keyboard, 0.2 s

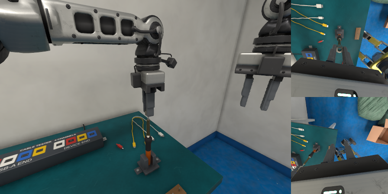R 275 120 284, 0 100 0, 82 0 -57, 30. L 9 162 330, 2 100 1, 32 0 -95, 20. Base. Camera 387, 0 34 94, 100 0 0

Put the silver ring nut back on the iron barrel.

L> a1 f12 i1 l2 x20
